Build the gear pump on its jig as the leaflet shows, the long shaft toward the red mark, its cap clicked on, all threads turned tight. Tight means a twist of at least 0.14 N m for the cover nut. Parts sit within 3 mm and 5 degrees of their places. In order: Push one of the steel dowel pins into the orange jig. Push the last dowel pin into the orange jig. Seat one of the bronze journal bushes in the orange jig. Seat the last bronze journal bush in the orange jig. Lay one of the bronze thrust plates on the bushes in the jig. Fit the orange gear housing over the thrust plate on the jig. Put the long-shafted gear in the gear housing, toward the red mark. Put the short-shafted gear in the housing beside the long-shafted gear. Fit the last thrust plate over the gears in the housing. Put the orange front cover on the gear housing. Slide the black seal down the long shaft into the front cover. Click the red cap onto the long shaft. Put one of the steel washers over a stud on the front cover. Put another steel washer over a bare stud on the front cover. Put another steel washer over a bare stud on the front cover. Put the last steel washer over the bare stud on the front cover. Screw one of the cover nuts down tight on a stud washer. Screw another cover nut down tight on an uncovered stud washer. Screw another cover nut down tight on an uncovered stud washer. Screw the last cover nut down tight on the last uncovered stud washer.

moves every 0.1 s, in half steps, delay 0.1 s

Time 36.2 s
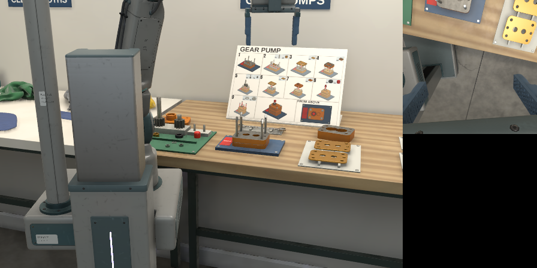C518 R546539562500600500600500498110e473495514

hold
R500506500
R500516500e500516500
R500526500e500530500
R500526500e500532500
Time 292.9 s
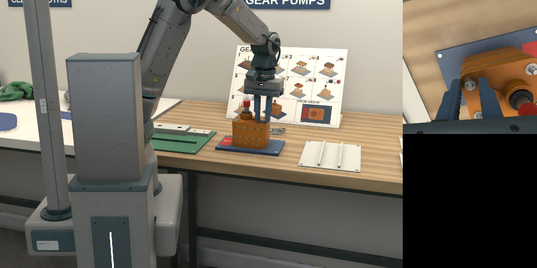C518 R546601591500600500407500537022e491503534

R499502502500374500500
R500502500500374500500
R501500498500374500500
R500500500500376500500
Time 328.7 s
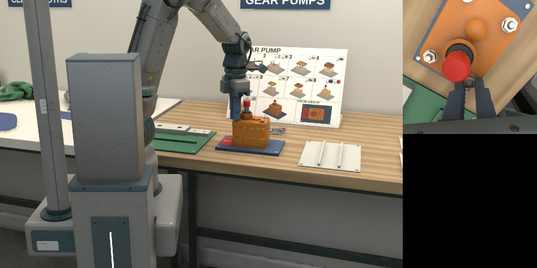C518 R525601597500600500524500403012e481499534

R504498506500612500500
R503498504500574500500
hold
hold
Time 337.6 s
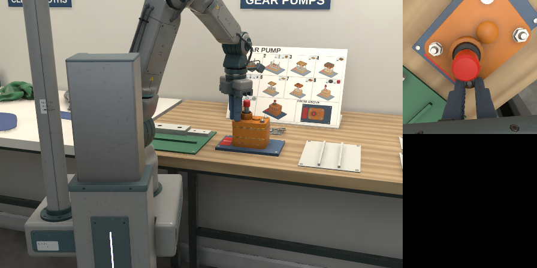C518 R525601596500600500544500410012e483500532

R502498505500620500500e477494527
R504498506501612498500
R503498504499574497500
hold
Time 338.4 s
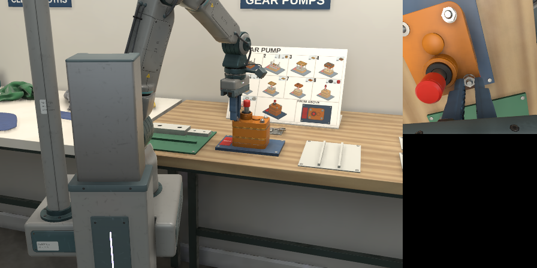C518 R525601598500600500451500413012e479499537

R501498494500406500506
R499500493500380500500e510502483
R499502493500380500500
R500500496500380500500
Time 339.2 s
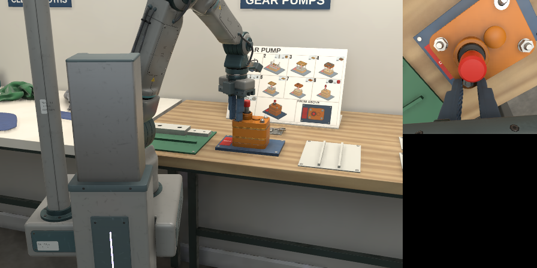C518 R526601596499600500575500433018e486501529

R506500496500388500500
R504500500501426498500
hold
hold
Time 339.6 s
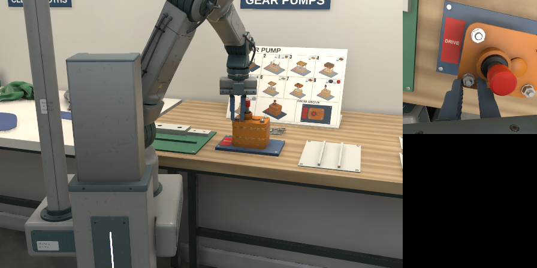C518 R527601596500600500600500500018e496506521

hold
hold
R496500500500546500482
R496500500500592500500
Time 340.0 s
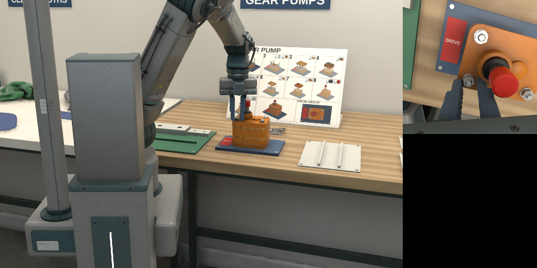C518 R527601596500600500600500502018e496506521

R495500502500618500500
R496500503500620500500
R496500505500620500500
R497500505500620500500
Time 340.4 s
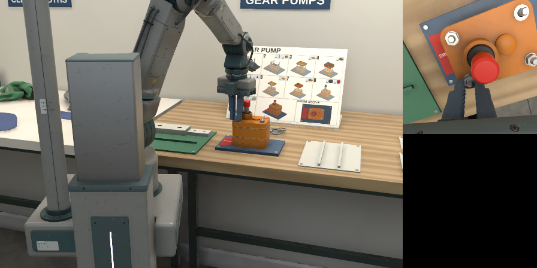C518 R525601596500600500577500436012e486501529

R499500506500620500500
R499500506500620500500
R502500505500620500500e479494526
R502498505500614500500
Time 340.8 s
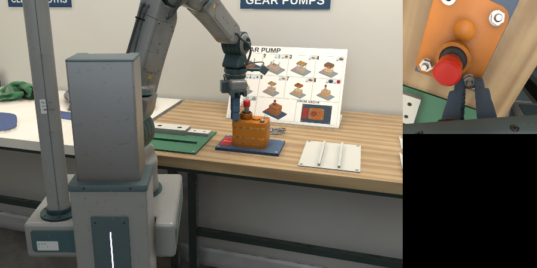C518 R525601597500600500504500400012e480499535

R501500498500476500500
hold
hold
hold
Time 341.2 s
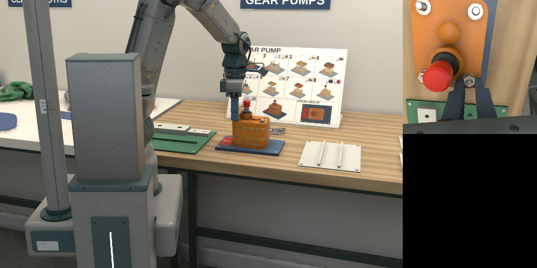C518 R525601597500600500490500401012e480499536

hold
R502500501499510497500
R504498502499520497500
R504498502499516497500
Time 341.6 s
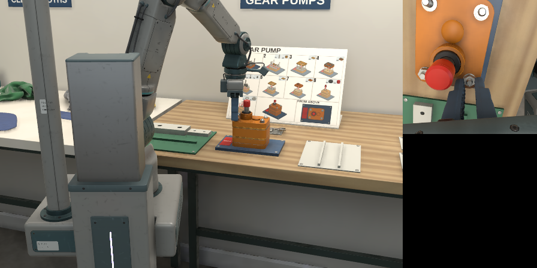C518 R525601597500600500491500400012e480499536

hold
hold
R504498502500520500500
R504498502500536500500
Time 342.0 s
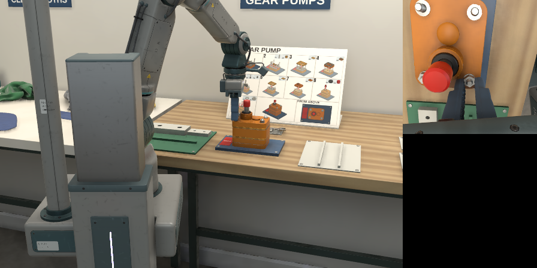C518 R525601597500600499484499401012e479499536

R504498502501532498500
hold
hold
hold
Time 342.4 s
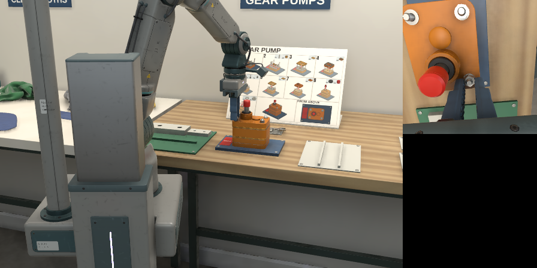C518 R525601598500600499467500406012e479499537

R500500500500500500500
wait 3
R500500500500500500510
R500500500500500500508
hold
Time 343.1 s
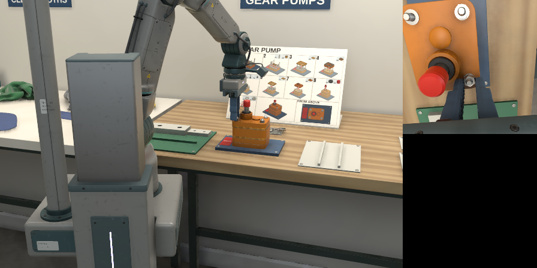C518 R525601598500600500467500405022e479498537

R500500500
R500494500500502500500
R502482501
R502472501
R502470501
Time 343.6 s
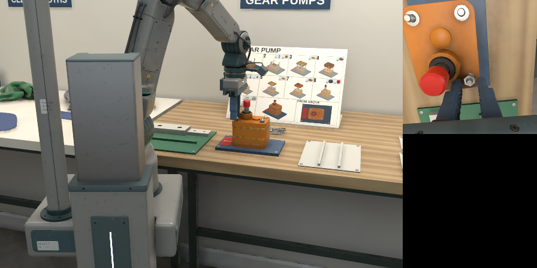C518 R525600598500600500467500406020e478498536

R500476500
R500488500
hold
hold
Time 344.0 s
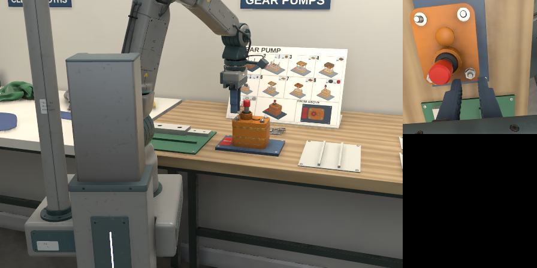C518 R525595598500600500467500406020e475497536

R491504500500492500503
R479508501500480500500
R465512504500468500500
R455512506500458500500
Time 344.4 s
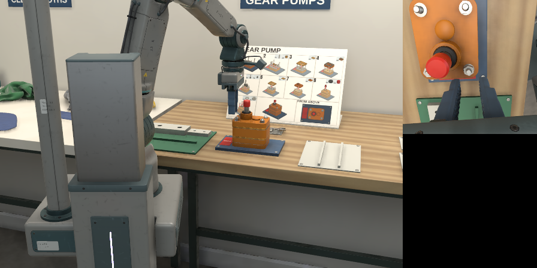C518 R523596598500600500475500403023e474497537

R444512507500446500500
R435512507500438500500
R428512508498432499500
R425512509498430499500
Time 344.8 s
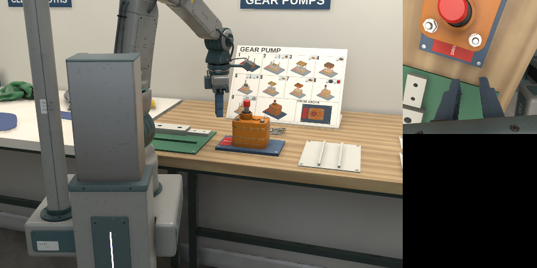C518 R511599599501600500513500401023e466496538

R425512509500430500500e416498529
R428512508500430500500
R428512508499430502500
R428514508499430502500
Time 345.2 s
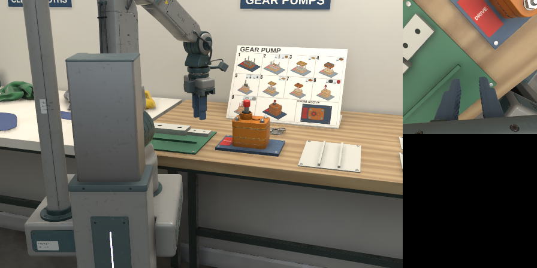C518 R496601600501600500558499419023e450495543

R426514507499430502500
R426514507500430500500
R426514507500430500500e472502485
R428516508500430500500e484502482
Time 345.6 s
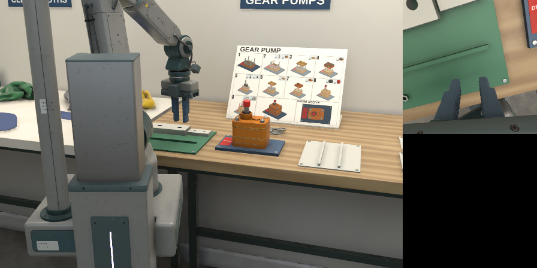C518 R481604602501600500590499456023e439496543

R428516508499430502500
R428518508499430502500
R426520507499430502500
R428522508500432500500
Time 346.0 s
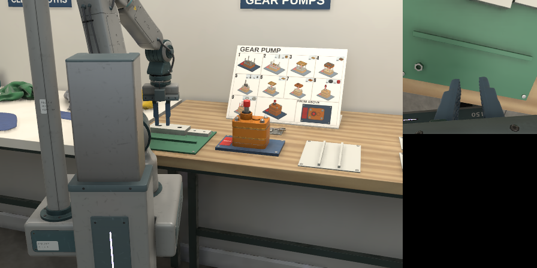C518 R466608603501600499600499504023e436496539

R430524509500434500500e526496497
R434526509500438500500e542494504
R444528507499446502500
R454530503499458502500
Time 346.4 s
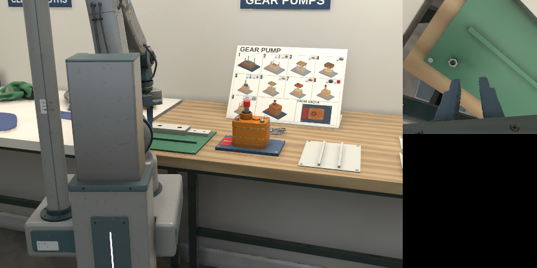C518 R452613604501600500588499548023e440496539

R471530502500472500500
R484528501500482500500
R492516503
R496506503
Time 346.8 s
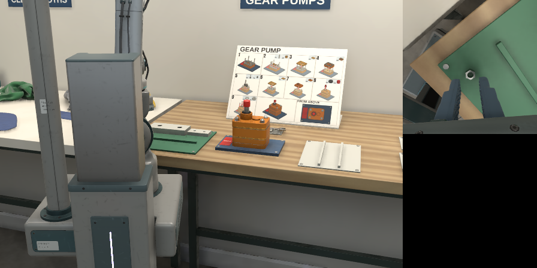C518 R447618604501600499577500564023e457495545

hold
hold
hold
R500500500
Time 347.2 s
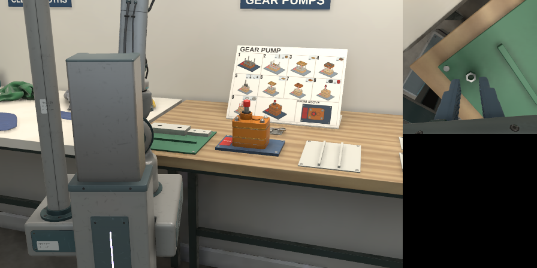C518 R447619605501600499577500563023e461496546

R500502500
R501510503
R500520504500498500500
R500522504
R501520503
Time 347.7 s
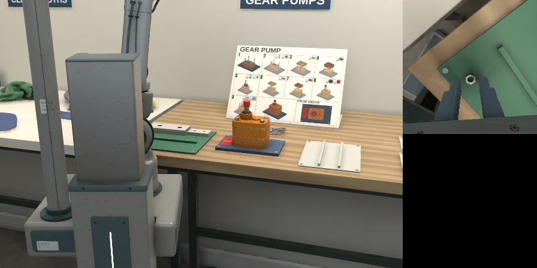C518 R447620605501600499577500564023e465497549

hold
R500504500
hold
hold
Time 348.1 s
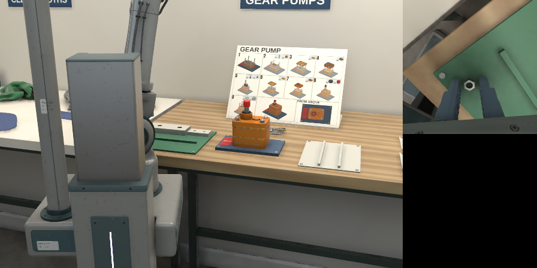C518 R447623605501600500577500564023e468498552

R500500500500500500477
hold
hold
hold
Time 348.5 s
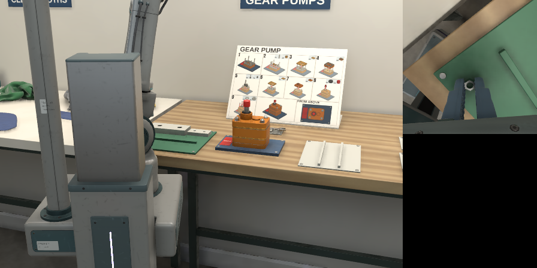C518 R446623605501600500577500564012e468498552

R502490501
R504474500
R512458499500496500500e435484450
R523456498500492500500e380486446
R529456498500490500500
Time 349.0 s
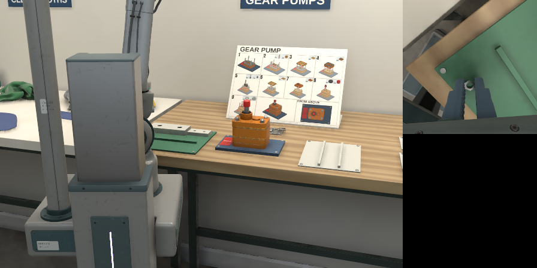C518 R448618605501600500576500565012e462496547

R538452500500488500500
R562438500500480500500
R592430497499472502500
R610430496500468500500
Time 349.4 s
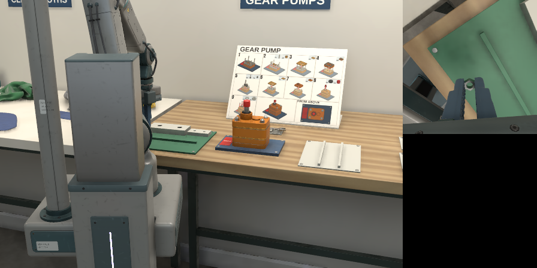C518 R456608605501600500570500571012e438496538

R616436497500464500500
R622442495499464497500e520498518
R626450495499464497500e530496525
R626454495499462497500e553496523
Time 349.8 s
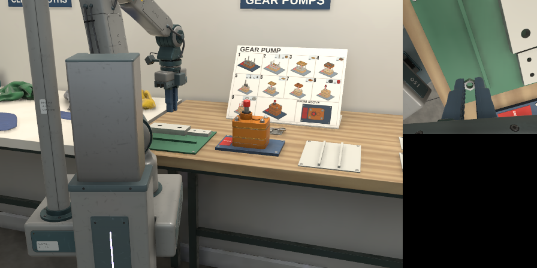C518 R479595605500600500551500586012e439496538

R626460495498460499500e578496512
R629464494500462500500
R628468496500462500500
R630476497500462500500
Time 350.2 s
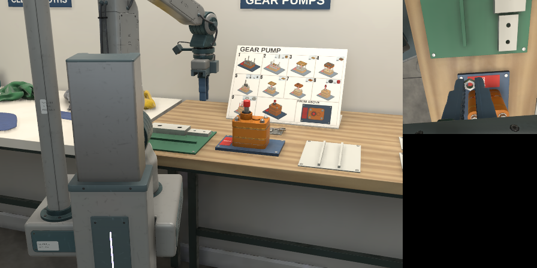C518 R504586605500600500527500596012e453495541

R631484498499462497500
R630494497501462498500
R623504496501462498500
R610522496500468500500
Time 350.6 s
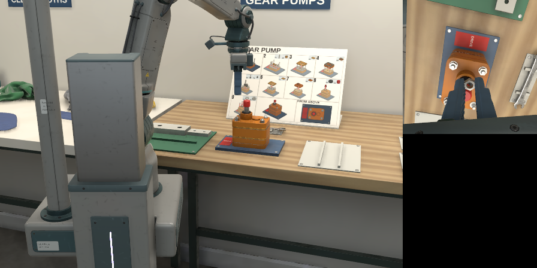C518 R530583605500600500500500600012e479499538

R588538497498474499500
R555552499499484497500
R529556498501490498500
R511548501e534518494
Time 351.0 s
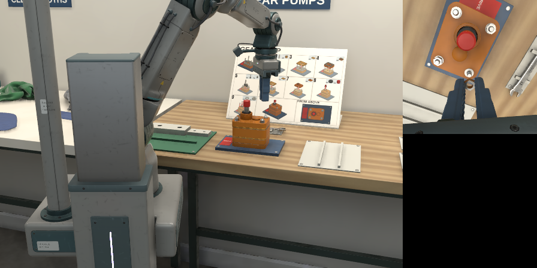C518 R549589604500600499482501598012e499507536

R502534501e523514493
hold
R498506499
hold
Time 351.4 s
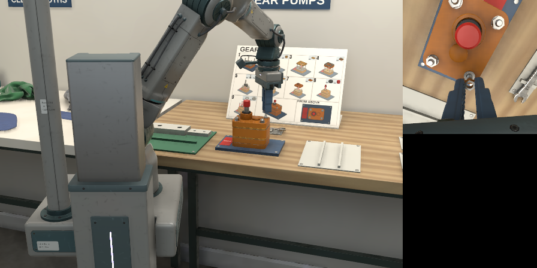C518 R550597604500600500480500598012e504510535

R500500500
hold
hold
hold
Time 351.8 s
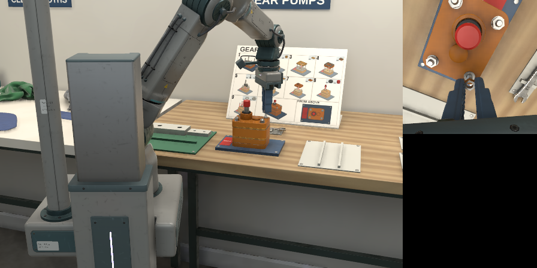C518 R550597604501600500480500598012e504510535

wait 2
R499504502
R499508502
R500512500
R500512500
R500512500
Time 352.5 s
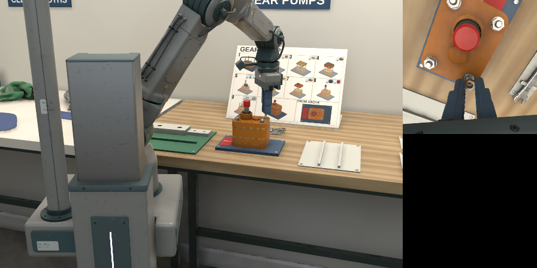C518 R550598605501600500480500598012e504510535

R500512500
hold
hold
R500502500500546500500
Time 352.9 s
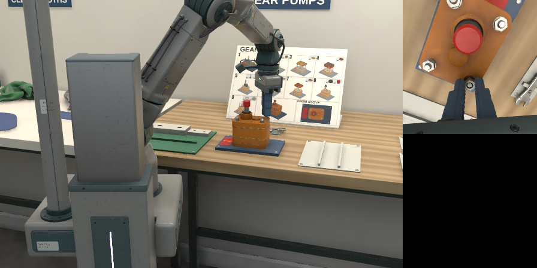C518 R550600604500600500480500598012e505511535

R500502500500592500500e489492510
R500502500500618500500e493496506
R500502500501620498500e500500500
R499502502501620498500e500500500
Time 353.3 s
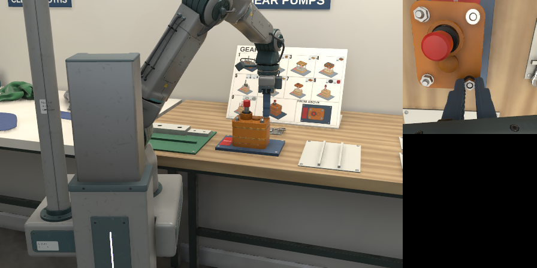C518 R550600604500600499529500596012e504510536

R499502502503620499500e497498501
R499502502502620501500e500500500
R499502502502620501500e501500498
R499502502503620499500e500500500
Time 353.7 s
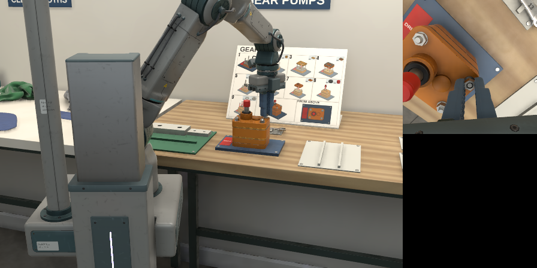C518 R550600604501600499591500542012e503510536

R499502502503620499500e497498501
R498502504503620499500e500500500
R500500504502620501500e503502499
R500500504502618501500e502500501
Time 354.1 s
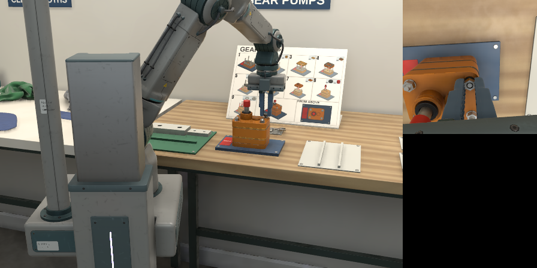C518 R550600604501600499592499461012e503509536

R500500504503618499500e499500502
R500500504501620498500e500500500
R500500504501620498500e503502499
R500500504503620499500e499500502
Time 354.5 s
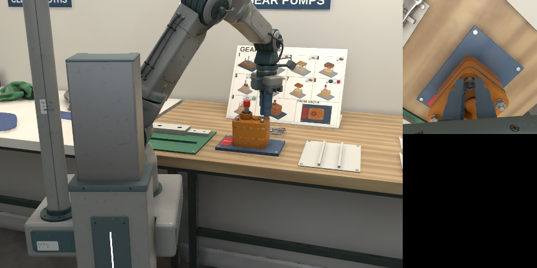C518 R549600604500600499534499406012e503509537

R503500504503620499500e499498502
R503500504503620499500e500500500
R503500504503618499500e503500499
R503500504501618498500e500500500
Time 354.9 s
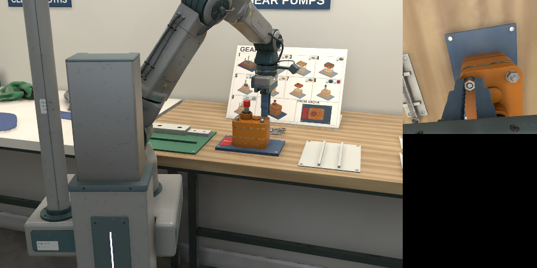C518 R549600605500600499453499412012e503509537

R503500504501620498500e497500501
R501500503503620499500
R501500503503620499500
R501500503501620498500
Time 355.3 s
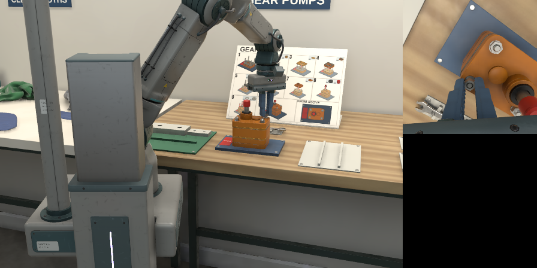C518 R550600605500600499403500475012e503509538

R501500503501612498500
R501500503501572498500
R501500503501530498500
hold
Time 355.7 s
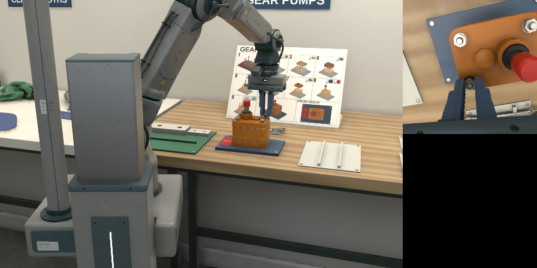C518 R550600605500600499411501545012e499507541

hold
R499500502500450500510
R499500502500402500508e515506483
R500500500500376500500
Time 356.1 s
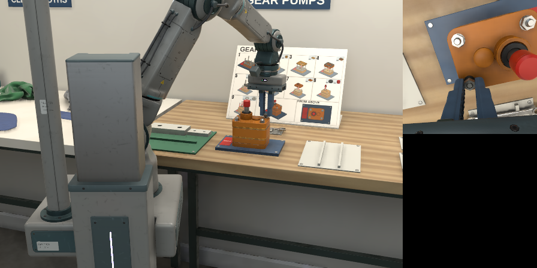C518 R550600605500600499408501539022e499508541

R498500499500374500500
R498500499498374499500
R499500497498374499500
R500500500497376501500
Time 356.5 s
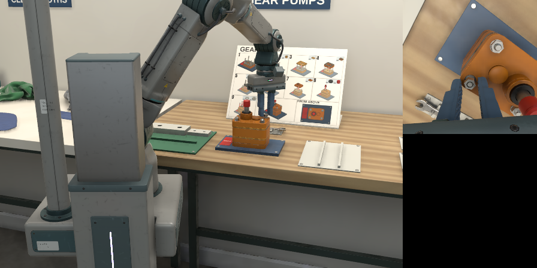C518 R550600605501600500411501454020e505510536

R501500498499376502500
R500500500499376502500
R499500497499374502500
R498502499498374499500
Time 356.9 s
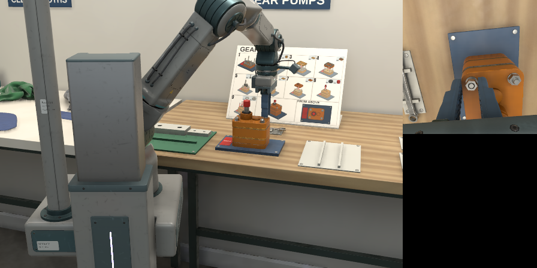C518 R550600605501600500478500403020e512516529

R500502500500376500500
R500500500499376502500
R502500501497376501500
R502502501498374499500
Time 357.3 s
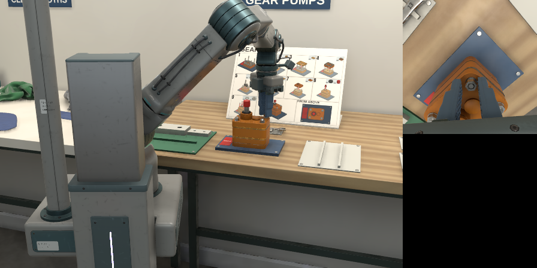C518 R550600605500600500560500420020e520524523

R498502499500374500500
R499500497499376502500
R500500500497376501500
R499500502498374499500
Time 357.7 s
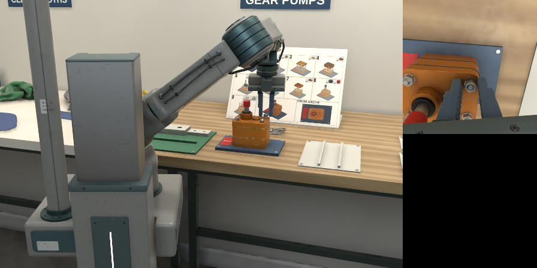C518 R550600604500600500600500495020e527533519

R499500502500374500500
R500500500499376502500e530552492
R500502500499376502500
R500502500500374500500
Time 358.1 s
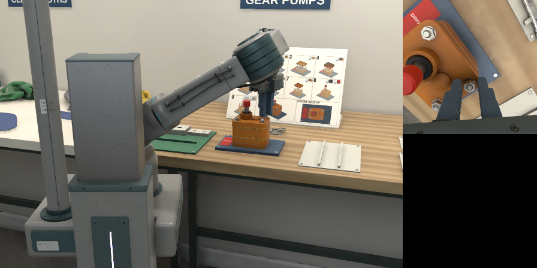C518 R550600605501600500568500573020e534542518

R498500499500382500500e522544499
R498500499500424500500
R499500502500468500500
R500500500
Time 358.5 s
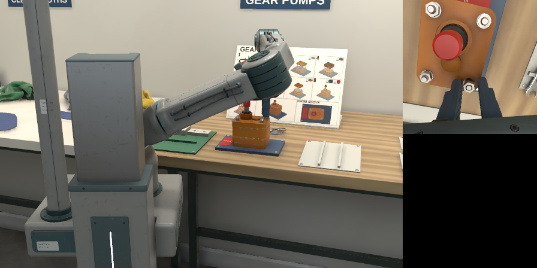C518 R550600605500600500499500600020e538551518

hold
hold
hold
R500500500500550500480
R500500500500598500500
